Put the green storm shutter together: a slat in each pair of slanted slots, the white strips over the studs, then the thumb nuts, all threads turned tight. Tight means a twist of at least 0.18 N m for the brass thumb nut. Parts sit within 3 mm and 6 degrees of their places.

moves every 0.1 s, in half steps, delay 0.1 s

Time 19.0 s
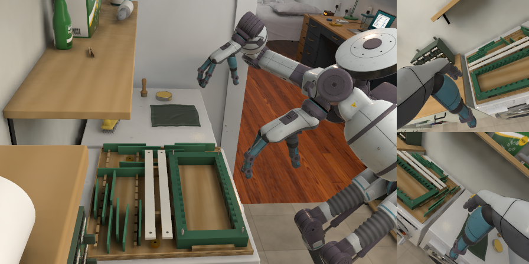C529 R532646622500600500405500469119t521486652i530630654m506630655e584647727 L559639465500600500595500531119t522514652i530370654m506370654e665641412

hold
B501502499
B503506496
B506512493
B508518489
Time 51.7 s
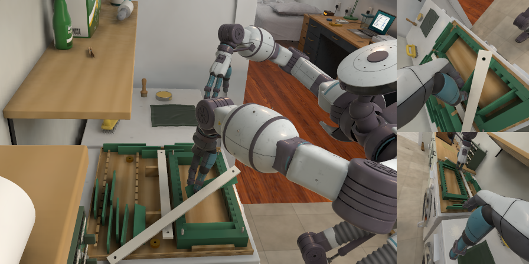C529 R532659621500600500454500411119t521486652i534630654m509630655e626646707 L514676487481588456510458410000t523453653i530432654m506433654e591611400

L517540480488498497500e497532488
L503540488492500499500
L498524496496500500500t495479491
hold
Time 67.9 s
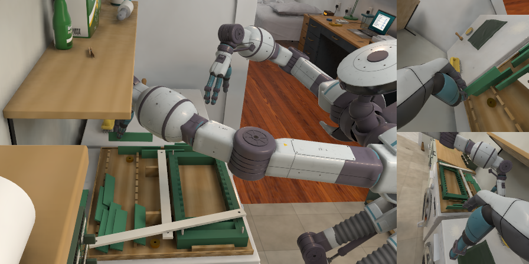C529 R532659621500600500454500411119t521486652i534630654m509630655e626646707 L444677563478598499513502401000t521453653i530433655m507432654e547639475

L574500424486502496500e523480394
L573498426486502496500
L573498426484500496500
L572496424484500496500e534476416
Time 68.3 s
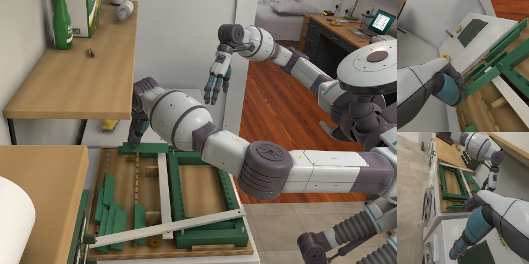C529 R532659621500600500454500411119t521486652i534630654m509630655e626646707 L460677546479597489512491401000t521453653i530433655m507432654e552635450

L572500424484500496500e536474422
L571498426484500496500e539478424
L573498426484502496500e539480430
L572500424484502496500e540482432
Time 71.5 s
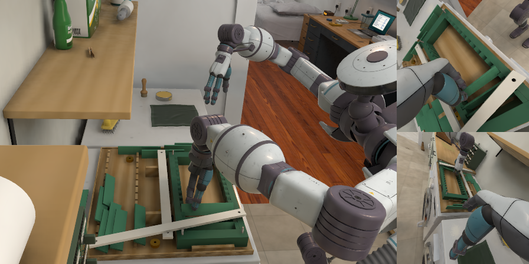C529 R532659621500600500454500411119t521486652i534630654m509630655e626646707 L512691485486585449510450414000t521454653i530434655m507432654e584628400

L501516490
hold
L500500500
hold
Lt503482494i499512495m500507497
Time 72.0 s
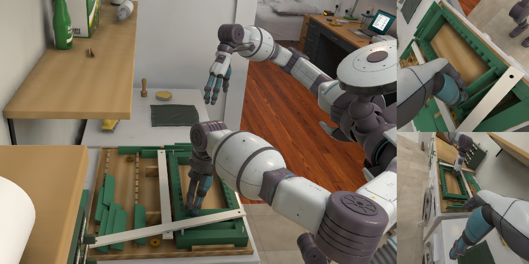C529 R532659621500600500454500411119t521486652i534630654m509630655e626646707 L512694483486585449511450414000t521453653i530433655m507432654e586630398

Lt501494498i500504498m500502499
Lt500501500i500499500m500499500
hold
Li500499500m500499500
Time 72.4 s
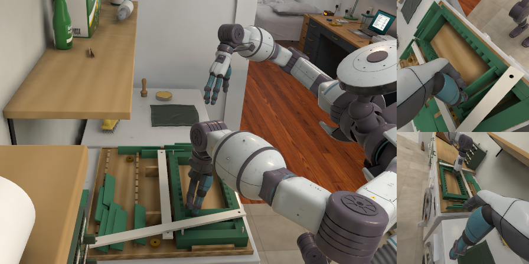C529 R532659621500600500454500411119t521486652i534630654m509630655e626646707 L512694483486585449510450414003t521455653i530432655m506431655e586630398

Lt500501500m500499500
Lt500503500i500497500m500497500
Lt500507500i500490500m500492500
Lt500510500i500488500m500490500
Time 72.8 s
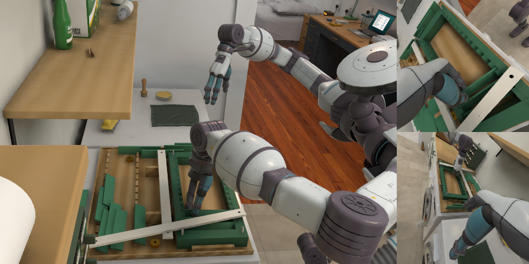C529 R532659621500600500454500411119t521486652i534630654m509630655e626646707 L512694483486585449510450414007t521457653i530430655m506429655e586630398

Lt500513500i500488500m500488500
Lt500517501i500491500m499490500
Lt500518501
hold
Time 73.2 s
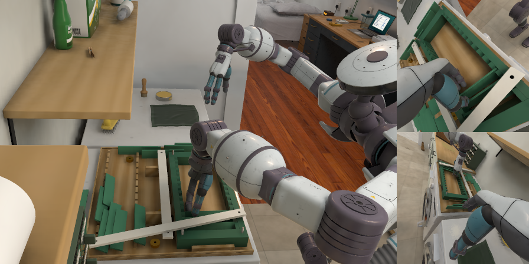C529 R532659621500600500454500411119t521486652i534630654m509630655e626646707 L512693483486585449510450414034t521470653i530416655m506416655e585630398

Lt500499500
Lt500494500
hold
L500496502t500496500
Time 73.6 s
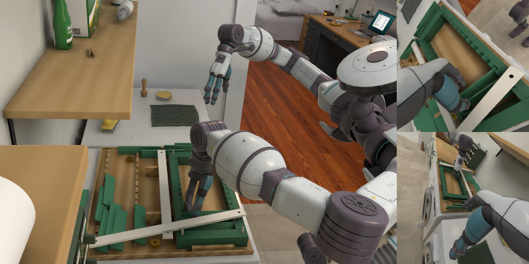C529 R532659621500600500454500411119t521486652i534630654m509630655e626646707 L512694483486585449510450414038t521473653i530414655m506414655e586630398

L499480510e495484509
L498462518504498498500e492478513
L496448514514492498500e509486495
L496444500523486497500
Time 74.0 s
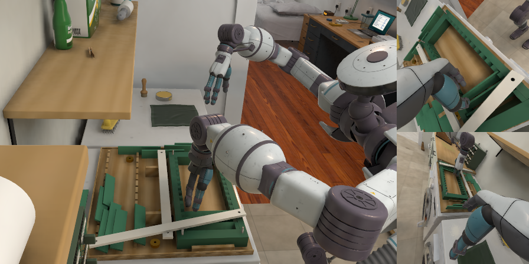C529 R532659621500600500454500411119t521486652i534630654m509630655e626646707 L512688486487586451511452413035t521470653i530414655m505414655e585628399

L497456475529482495500
L495472457533482496500
L491486439533482496500
L490494430533482496500e561534449
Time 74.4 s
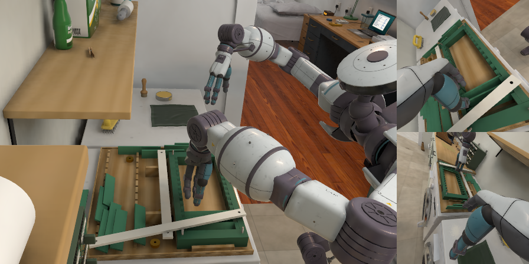C529 R532659621500600500454500411119t521486652i534630654m509630655e626646707 L511680480495595470522472407035t521470653i530414655m505414655e592630393

L493500429531482496500e562528453
L494502433529482495500
L494508449523486497500
L496514465514492498500
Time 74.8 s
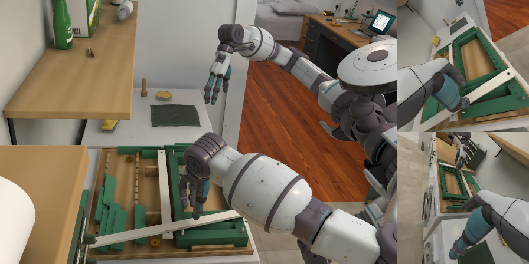C529 R532659621500600500454500411119t521486652i534630654m509630655e626646707 L510680466500600492534492406035t521470653i530414655m505414655e605637382

L498510484506496499500
hold
L500500502500500500500
hold
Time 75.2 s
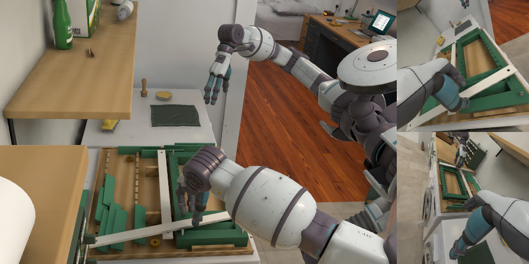C529 R532659621500600500454500411119t521486652i534630654m509630655e626646707 L510681464501600497536496407035t521470653i530414655m505414655e609640380

hold
L498510500
L496522502
L498530502
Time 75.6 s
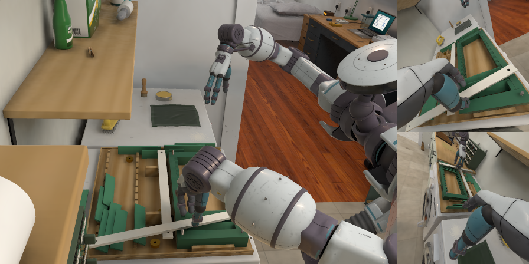C529 R532659621500600500454500411119t521486652i534630654m509630655e626646707 L510683464501600497536496407035t521470653i530414655m505414655e608640380

L500530500
L500518500
hold
hold
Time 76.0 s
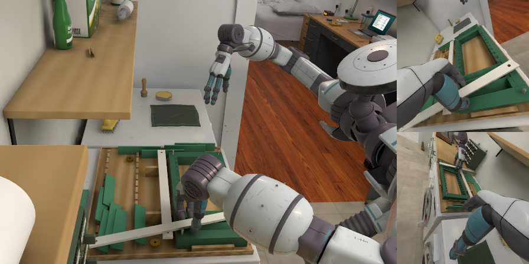C529 R532659621500600500454500411119t521486652i534630654m509630655e626646707 L509688464502600497536496407035t521470653i530414655m505414655e608643380

L500500500
Lt500499500i499502500m500502500
Lt500496500i499506500m500506500
Li500506500
Lt500496500i500506500m500506500
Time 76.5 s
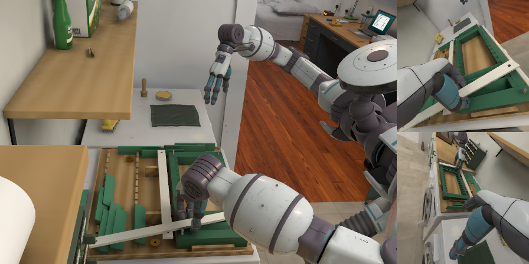C529 R532659621500600500454500411119t521486652i534630654m509630655e626646707 L509688464501600497536496407030t521468653i529418655m506417655e608643380

Lt500496500i500506500m500506500
Lt500501500i500501500m500501500
Lt501491498i500506498m500503498
Lt502482495i500511496m501505497
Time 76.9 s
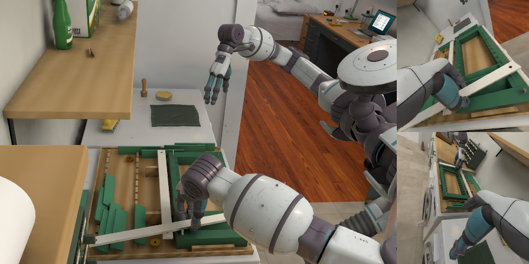C529 R532659621500600500454500411119t521486652i534630654m509630655e626646707 L509688464501600497536496407026t521468653i530422655m505421655e608643380

Lt502475493i500515495m501508497
Lt502476493
L500496500t502476493i499516495m500508497
L500474502e498486502
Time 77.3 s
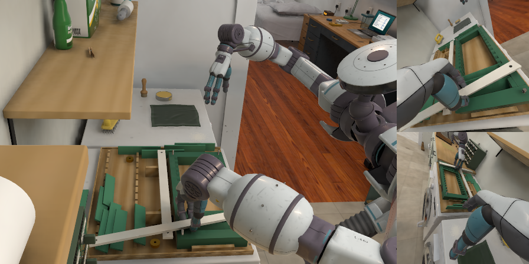C529 R532659621500600500454500411119t521486652i534630654m509630655e626646707 L509688464501600497536496407022t522465653i530423655m506421655e608643380

L497454508500498500500e493476505
L491458521500488500500e491476507
L485476537500474500500
L480492546500466500500
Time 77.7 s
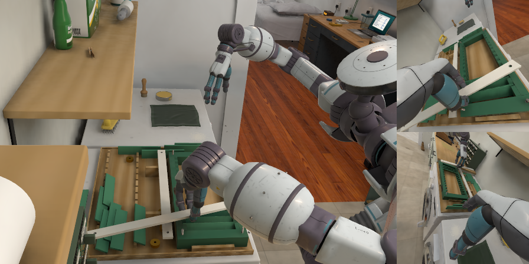C529 R532659621500600500454500411119t521486652i534630654m509630655e626646707 L508680467502600497542496409022t521465653i529423655m506422654e607639381

L478498550500464502500
L477500554500464502500
L477500554500462502500e476474519
L477498554500462502500e473472523
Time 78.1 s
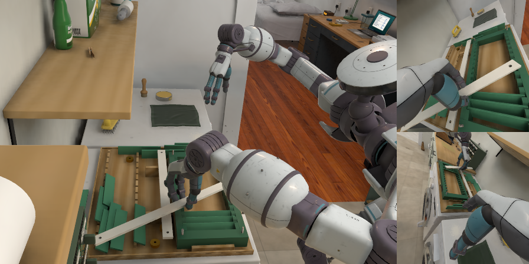C529 R532659621500600500454500411119t521486652i534630654m509630655e626646707 L503680478503600497565496424022t521465653i529423655m506422654e603636384

L477500554500462502500e469472526
L477502556500462502500
L477500554500462502500
L477500554500464502500
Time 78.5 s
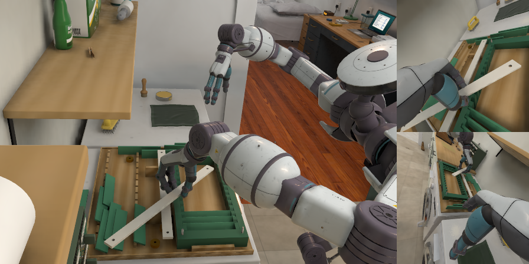C529 R532659621500600500454500411119t521486652i534630654m509630655e626646707 L498680490504600498584496446022t521465653i529423655m506422654e595630390

L477500554500464502500e459472541
L477500554500462502500
L477498554500462502500
L477500554500464500500
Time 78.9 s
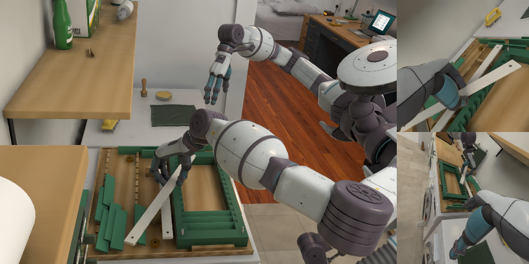C529 R532659621500600500454500411119t521486652i534630654m509630655e626646707 L493680501504600499596496472022t521465653i529423655m506422654e586624399

L477500554500464500500
L477500554498462502500e452476565
L480502552498464502500e456472567
L485506542498470502500
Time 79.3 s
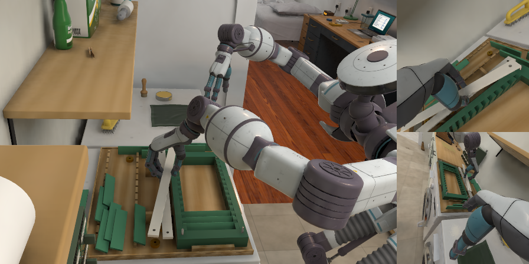C529 R532659621500600500454500411119t521486652i534630654m509630655e626646707 L488680513504600500600496499022t521465653i529423655m506422654e576620412

L488514529500478500500
L492522513500488500500
L497530506
L500520502
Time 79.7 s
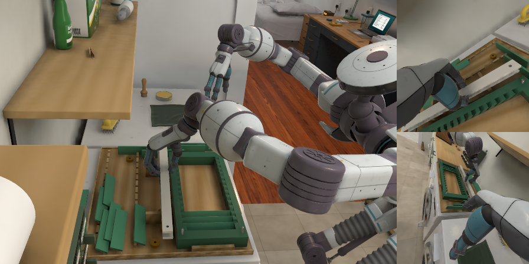C529 R532659621500600500454500411119t521486652i534630654m509630655e626646707 L486683518504600501599496513022t521465653i529423655m506422654e569619421

hold
hold
hold
hold
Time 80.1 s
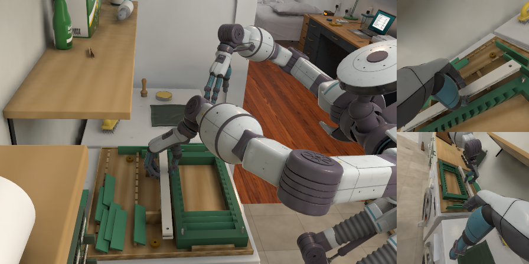C529 R532659621500600500454500411119t521486652i534630654m509630655e626646707 L486685519504600501599496513022t521465653i529423655m506422654e569620421

L498506500498500502500
L498510502498498504500
L500512504498498502500
L500510502
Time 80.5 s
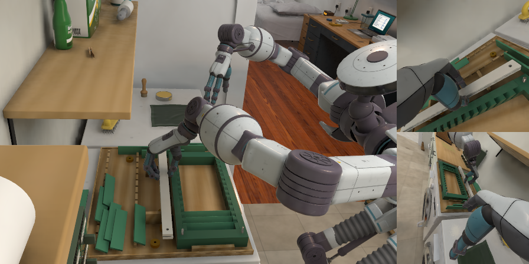C529 R532659621500600500454500411119t521486652i534630654m509630655e626646707 L485687519502600500599498514022t521465653i529423655m506422654e568621422

hold
hold
hold
Lt501488497i500508498m500504499
Lt500499500i500501500m500501500
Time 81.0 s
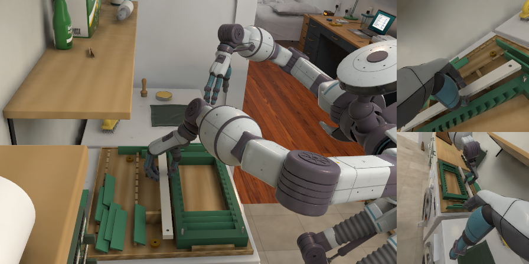C529 R532659621500600500454500411119t521486652i534630654m509630655e626646707 L485688519502600499599498514022t521465653i529423655m506422654e568621422

Lt500501500i500499500m500499500
hold
Lt500500499i500499500m500499500
Lt500501500i500499500m500499500
Lt500504500i500495500m500494500
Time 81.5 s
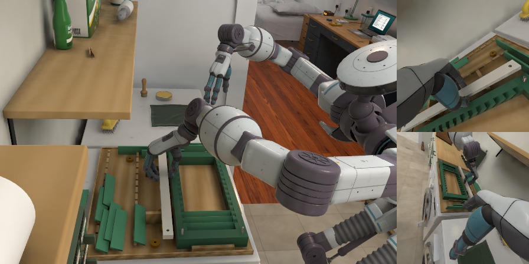C529 R532659621500600500454500411119t521486652i534630654m509630655e626646707 L485688519502600499599498514026t521467653i530421655m506420655e568621422

Lt500505500i500493499
Lt500504500
Lt501500500i500497500
hold
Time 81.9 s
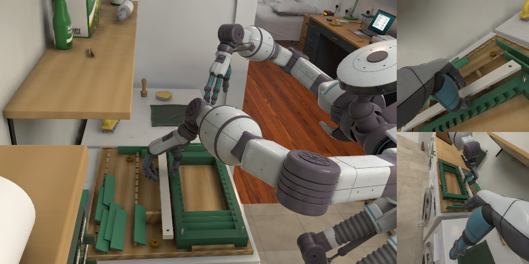C529 R532659621500600500454500411119t521486652i534630654m509630655e626646707 L485688519502600499599498514037t521472653i530415654m506414655e568621422

hold
L500492500t500499500
L500476500e504482502
L500464500e506476503
L500462502e503480504
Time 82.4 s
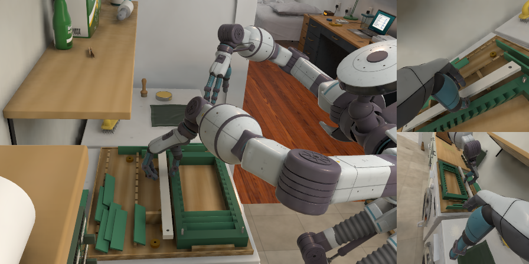C529 R532659621500600500454500411119t521486652i534630654m509630655e626646707 L485685519502600499599498514036t522470653i530414655m506414655e568620422

L500474500
L498488500
hold
hold
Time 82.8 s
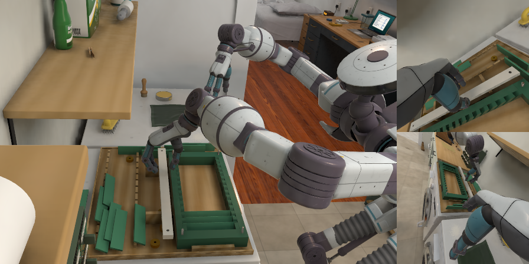C529 R532659621500600500454500411119t521486652i534630654m509630655e626646707 L485680519502600499599498514036t522470653i530414655m506414655e569617422

hold
L497500508500506500500t500497501i500504500m500504500
L492500517502516500500t500494501i500506500m500506500
L485502526502524502500t500494500
